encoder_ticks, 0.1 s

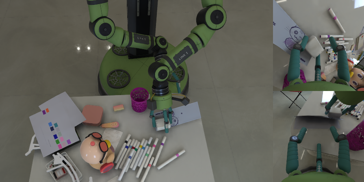R joints 28 5 -107 75 -39 -81 -103, 404 45 44, 91 7 -41, 30 -78 55, 73. L joints 46 2 -83 60 15 -63 -10, 553 -11 44, 53 5 -85, 84 8 53, 65. Torso joints 541. Camera 1025 -187 980, -57 8 -82, 14 99 0
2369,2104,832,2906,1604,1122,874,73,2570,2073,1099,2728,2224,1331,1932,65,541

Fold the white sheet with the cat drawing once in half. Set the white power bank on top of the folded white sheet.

2361,2156,819,3010,1592,1069,851,93,2577,2162,1104,2896,2231,1241,1958,55,541
